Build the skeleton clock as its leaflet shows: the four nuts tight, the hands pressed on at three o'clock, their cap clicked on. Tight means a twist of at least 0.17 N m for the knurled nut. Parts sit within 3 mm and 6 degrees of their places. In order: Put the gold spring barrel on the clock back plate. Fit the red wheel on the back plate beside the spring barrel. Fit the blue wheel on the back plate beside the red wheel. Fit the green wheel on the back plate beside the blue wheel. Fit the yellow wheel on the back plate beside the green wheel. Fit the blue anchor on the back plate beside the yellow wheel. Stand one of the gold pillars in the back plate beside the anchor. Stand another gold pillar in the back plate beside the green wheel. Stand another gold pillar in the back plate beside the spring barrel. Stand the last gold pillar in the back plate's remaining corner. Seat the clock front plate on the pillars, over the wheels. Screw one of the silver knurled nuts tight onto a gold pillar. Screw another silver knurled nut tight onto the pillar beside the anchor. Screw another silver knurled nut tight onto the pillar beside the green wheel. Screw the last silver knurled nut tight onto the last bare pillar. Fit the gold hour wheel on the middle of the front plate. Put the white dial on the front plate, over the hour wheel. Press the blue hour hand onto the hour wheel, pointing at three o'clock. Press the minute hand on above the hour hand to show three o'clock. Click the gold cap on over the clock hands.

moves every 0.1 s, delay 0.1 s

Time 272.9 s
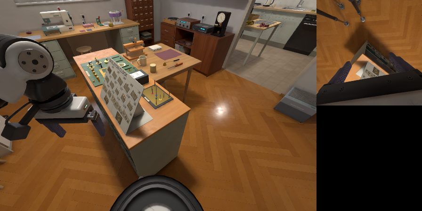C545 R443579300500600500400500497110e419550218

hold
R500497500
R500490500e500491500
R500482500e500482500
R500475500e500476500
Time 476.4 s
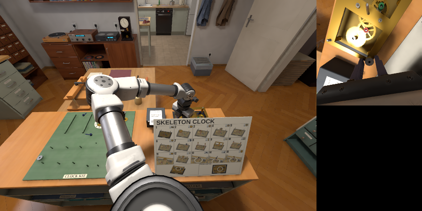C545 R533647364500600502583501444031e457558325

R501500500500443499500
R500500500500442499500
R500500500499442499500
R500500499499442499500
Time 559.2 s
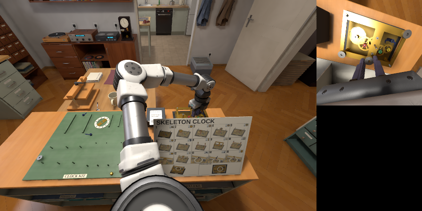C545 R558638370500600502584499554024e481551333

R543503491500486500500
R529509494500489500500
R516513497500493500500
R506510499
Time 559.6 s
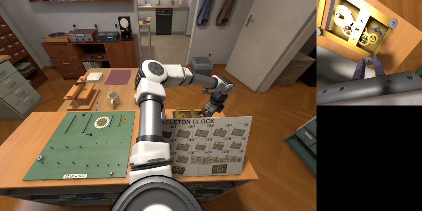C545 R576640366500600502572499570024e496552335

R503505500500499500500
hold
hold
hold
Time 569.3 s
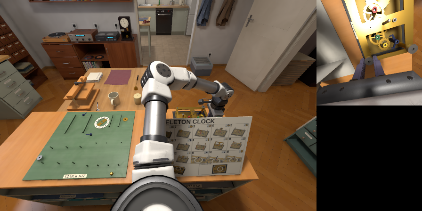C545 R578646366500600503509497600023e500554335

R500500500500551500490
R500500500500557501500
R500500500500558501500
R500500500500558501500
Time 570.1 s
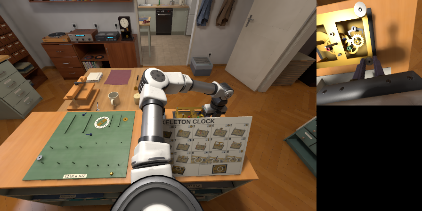C545 R578647366500600503600500501023e496560337

R501500501500558501500
R501500501500558500500
R501500501500558500500
R501500501501558500500
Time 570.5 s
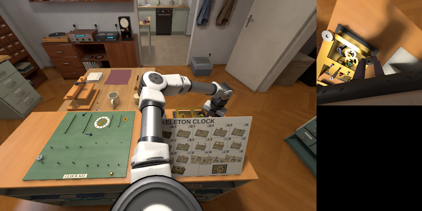C545 R578647366500600502568502427022e495563337

R501500500501557501500
R501500500501557501500
R501500500500558501500
R502500500500558500500
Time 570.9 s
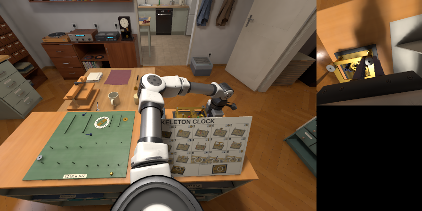C545 R578647366500600503483503401022e494566338

R501500500500558500500
R501500500500558501500
R501500500500558501500
R501500500500558501500
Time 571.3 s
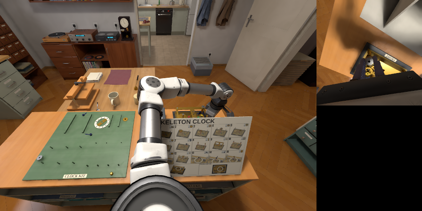C545 R578647366500600503422502437022e494568338

R501500500500558501500
R501500500500558501500
R501500500500558501500
R501500500500557501500
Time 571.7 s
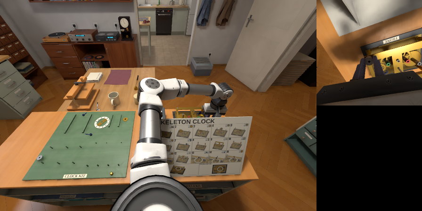C545 R578647366500600502401500515022e493570338

R501500500501557501500
R500500500501558501500
R500500500501546501500
R500500500501524501500
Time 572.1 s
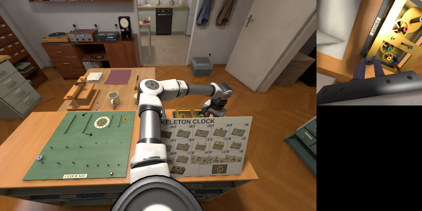C545 R578647366501600502442498582022e493571338

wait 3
R500500500500500500510
R500500500500500500509
hold
hold
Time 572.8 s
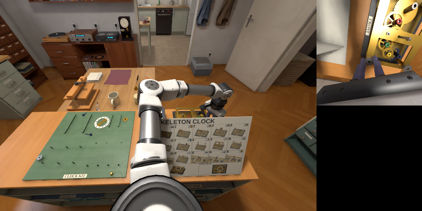C545 R578647366500600502452498588022e493571338

hold
hold
R500500500500487500500
R500500500500466500500
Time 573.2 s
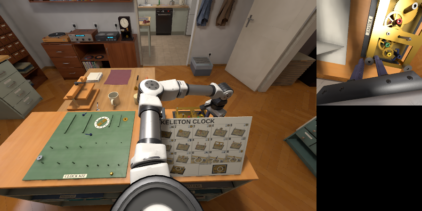C545 R578647366500600502452498588031e493571338

R500500500500449500500
R500500500500443499500
R500500500500442499500
R500500500500442499500
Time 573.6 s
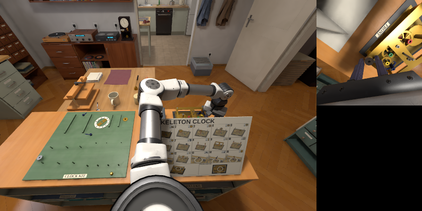C545 R578647366500600503410499544031e493570338

R500500500500442499500
R500500500500443499500
R500500500500443499500
R500500500500442499500
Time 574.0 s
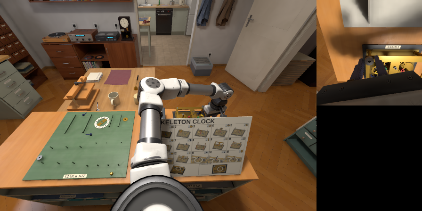C545 R578647366500600503407501464031e493569338

R500500500500442499500
R501500499500442499500
R501500499499442499500
R500500500499442499500
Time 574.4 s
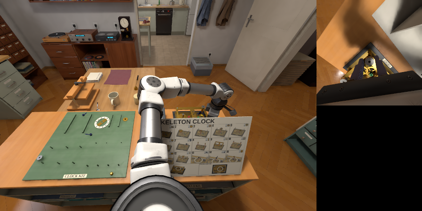C545 R578647366500600503463503407031e494567338

R499500501500443499500
R500500500500443499500
R500500500500442499500e503490499
R500500500500442500500
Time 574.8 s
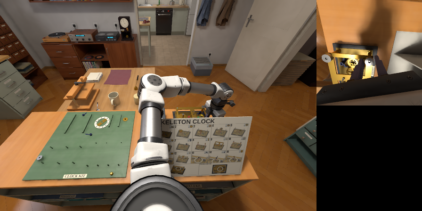C545 R578647366500600503542502409031e495565338

R500500500500442500500
R500500500500442499500
R499500500500442499500
R500500500500443499500
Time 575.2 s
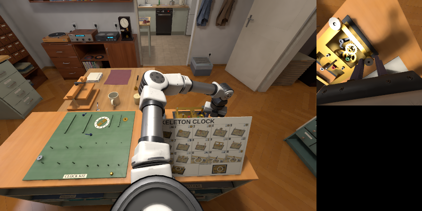C545 R578647366500600503598500480031e496561337

R501499499500443499500
R500500500500442500500
R500500500500442500500
R500500500500442499500
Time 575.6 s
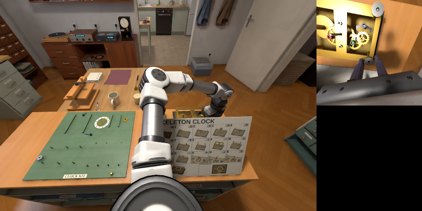C545 R578647366500600503587499549031e497559337

R499500500500442499500
R500500500500442499500
R500500500500455500500
R500500499500477500500
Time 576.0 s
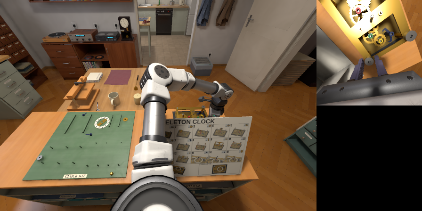C545 R578647366500600503523497597031e499555336

R500500500
hold
hold
R500500500500500500485
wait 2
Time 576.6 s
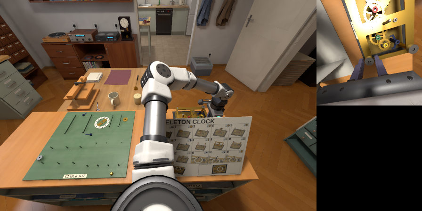C545 R578647366500600503502497600031e500554336

hold
hold
hold
R500500500500512500500
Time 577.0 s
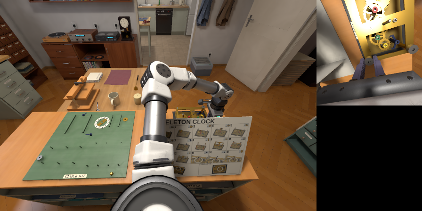C545 R578647366500600503502497600024e500554335

R500500500500534500500
R500500500500551501490
R500500500500557501500
R500500500500558501500
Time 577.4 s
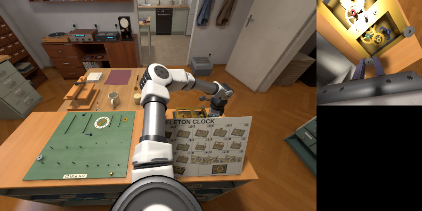C545 R578647366500600503560498580024e498557336

R500500500500558501500
R500500500500558501500
R501500500500558501500
R501500500500558501500
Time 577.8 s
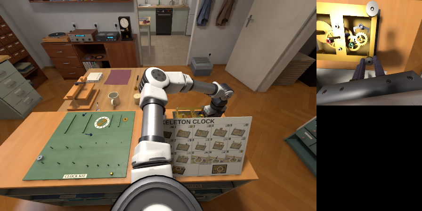C545 R578647366500600503598499521024e497559337

R501500500499558501500
R501500500499557501500
R501500500500557501500
R501500500500558500500
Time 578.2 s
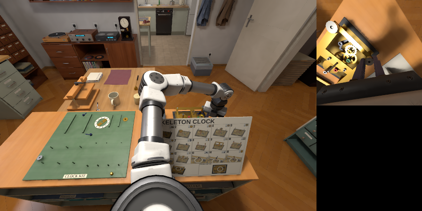C545 R578647366500600502582502443024e496563337

R501500500500558500500
R501500500500558500500
R501500500500558501500
R501500500500558501500
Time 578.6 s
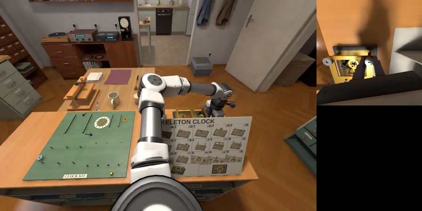C545 R578647366500600503514503401023e495565338

R500500500500558501500
R500500500500558500500
R500500500500558501500
R500500501500558501500
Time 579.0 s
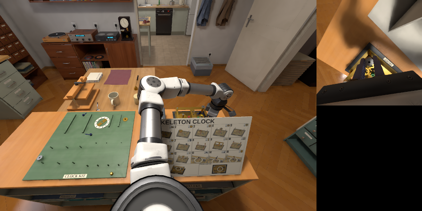C545 R578647366500600502437502423022e494568338

R500500501500558501500
R501500501500557501500
R501500501501557501500
R501500501501558501500
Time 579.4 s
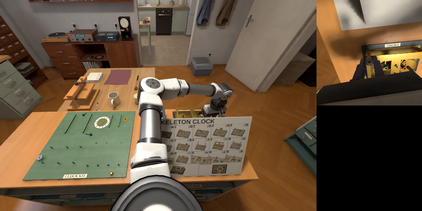C545 R578647366500600502400500494022e494569338

R501500501500558501500
R501500501500558501500
R501500501501558501500
R501500501501546500500
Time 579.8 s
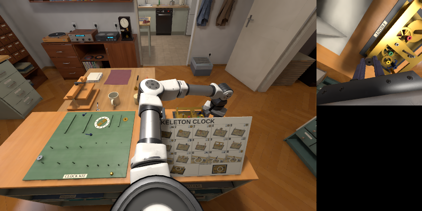C545 R578647366500600502435498576022e493571338

R501500501501524500500
hold
hold
R500500500500500500500
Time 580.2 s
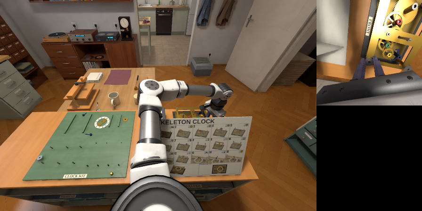C545 R578647366500600502453498588022e493571338

hold
hold
hold
R500500500500500500510
R500500500500500500509
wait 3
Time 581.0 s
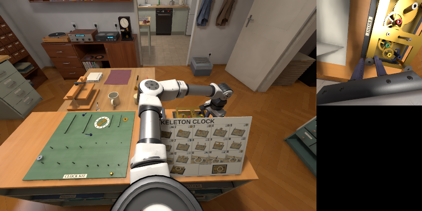C545 R578647366500600502453498588031e493571338

hold
R500500500500498500500
R501500500500481500500
R501500501500459500500
R501500501500446499500
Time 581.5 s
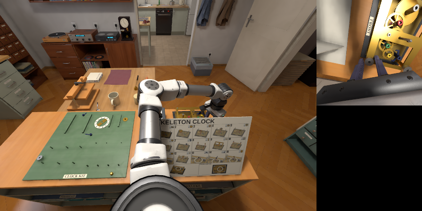C545 R578647366500600502438498579031e493571338

R501500500500443499500
R500500499500442499500
R500500500500442499500
R500500500500442499500
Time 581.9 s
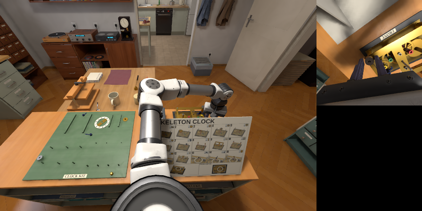C545 R578647366500600503402500519031e493570338

R500500500500442499500
R500500500500442499500
R500500500500442499500
R500500500499443499500
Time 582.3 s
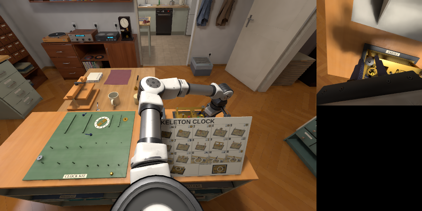C545 R578647366500600503419502441031e494568338

R500500499499443499500
R500500500500442499500
R500500500500442500500
R500500500500442499500
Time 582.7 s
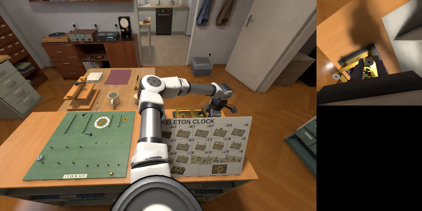C545 R578647366500600503488503401031e494567338

R500500500500442499500
R500500500500442499500
R500500500500443499500
R500500500500443499500
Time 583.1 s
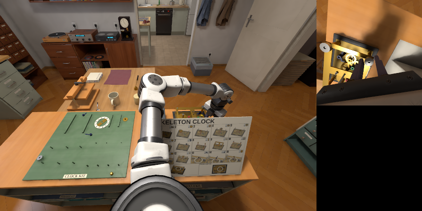C545 R578647366500600503565502424031e495565338

R500500500500442499500
R500500500500442499500
R500500500500442500500
R500500500500442499500
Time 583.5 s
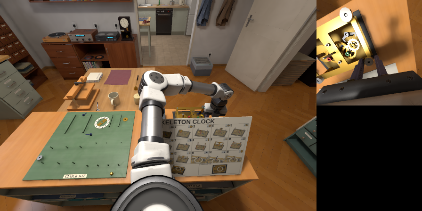C545 R578647366500600503600500506031e496561337

R500500500500443499500
R499500499499443499500
R500500499499442499500
R501500500500442499500
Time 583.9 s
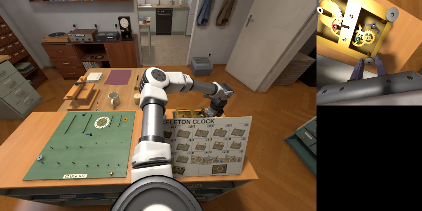C545 R578647366500600502564498577031e497558337

R500500500500444500500
R500500500500461500500
R500500500500482500500
R500500500
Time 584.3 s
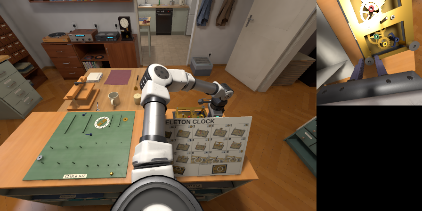C545 R578647366500600503506497600031e499556336

hold
R500500500500501500485
hold
hold
hold
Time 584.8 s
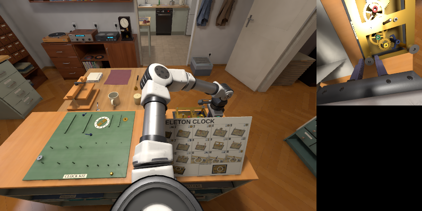C545 R578647366500600503503497600031e499556336

hold
hold
R500500500500501500500
R500500500500518500500
R500500500500541501490
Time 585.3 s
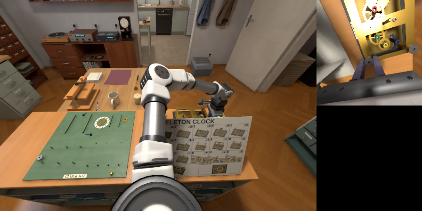C545 R578647366500600503505497600024e499556336

R500500500500554501500
R500500500500557501500
R500500500500558500500
R500500500500558500500
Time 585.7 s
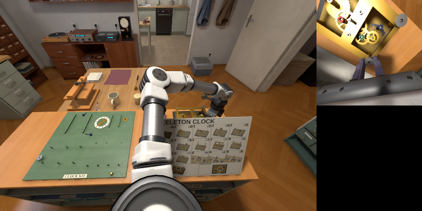C545 R578647366500600503572498569024e498559337

R500500500500558501500
R500500501500558501500
R501500501500558501500
R501500501500558501500
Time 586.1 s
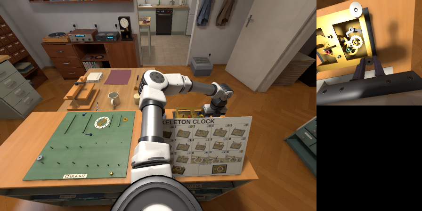C545 R578647366500600503600500494024e496562337

R501500501500558501500
R501500501500558500500
R501500501500558500500
R501500501501558500500
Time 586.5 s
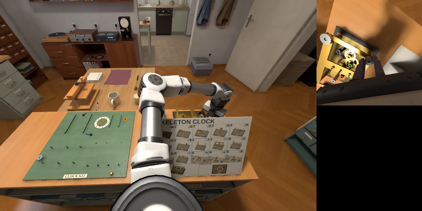C545 R578648366500600502563502423024e495565338

R501500501501558500500
R501500500500558501500
R501500500500558501500
R501500500501558501500
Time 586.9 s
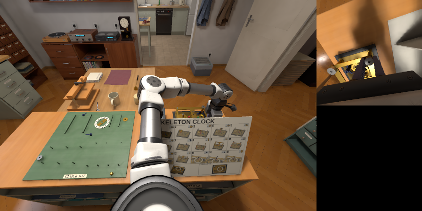C545 R578648366500600502476502403024e494568338

R501500500500558500500
R501500500500558501500
R501500500500558501500
R501500500500558501500
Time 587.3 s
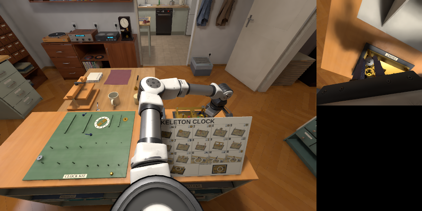C545 R578648366500600503412501452024e494569338

R501500500500558500500
R501500500500558500500
R501500500500557501500
R501500500500557501500
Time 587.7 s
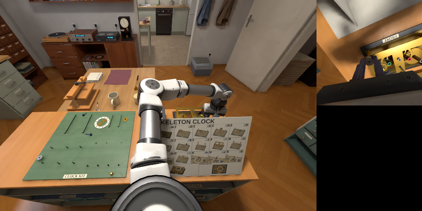C545 R578648366500600503405499531024e493571338

R501500500500558501500
R501500500500557501500
R500500500501540501500
hold
